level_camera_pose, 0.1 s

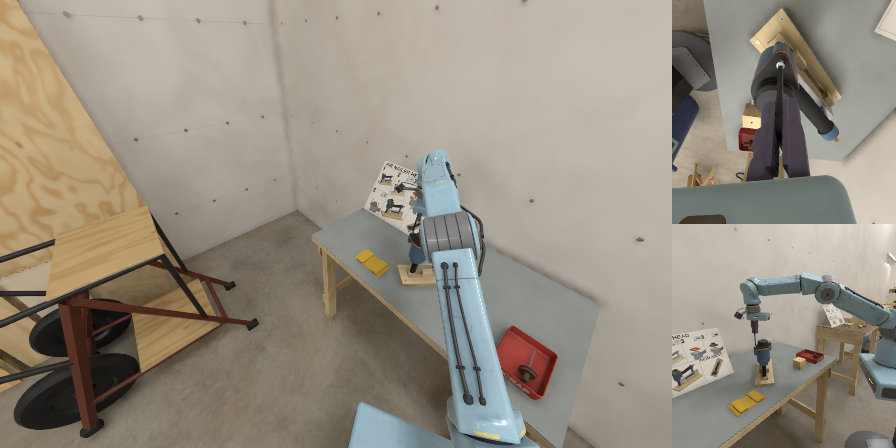R 299 485 643, 0 100 -1, 44 1 90, 4. Camera 1582, 0 63 78, 100 0 0
R575621411500600499544501590004

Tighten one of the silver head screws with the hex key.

R575621411500600499500501600000
